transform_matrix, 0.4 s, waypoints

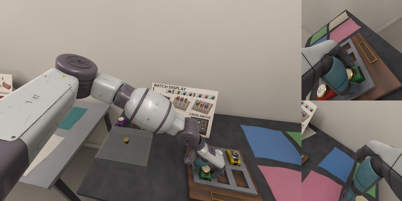R 538 -634 1178, 0 0 -100, 100 0 0, 119, tips 21 -13 152, 30 130 154, 6 130 155. L 500 -189 899, -1 -1 -100, 2 100 -1, 48, tips 21 -20 153, 30 -89 154, 6 -89 154. Base. Head 10 35. Camera 190 15 1485, 81 14 -57, 17 -98 0
right matrix: -0.001 1.000 0.001 0.538 1.000 0.001 0.001 -0.634 0.001 0.001 -1.000 1.178; gripper: 0.119; thumb: 0.021 -0.013 0.152; index: 0.030 0.130 0.154; middle: 0.006 0.130 0.155
left matrix: -1.000 0.024 -0.006 0.500 0.024 1.000 -0.008 -0.189 0.005 -0.009 -1.000 0.899; gripper: 0.048; thumb: 0.021 -0.020 0.153; index: 0.030 -0.089 0.154; middle: 0.006 -0.089 0.154
base: 0.000 0.000 0.000
head: 0.174 0.610

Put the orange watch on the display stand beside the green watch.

left matrix: -1.000 0.024 -0.005 0.500 0.024 1.000 -0.009 -0.189 0.005 -0.009 -1.000 0.899; gripper: 0.055; index: 0.030 -0.095 0.154; middle: 0.006 -0.095 0.154
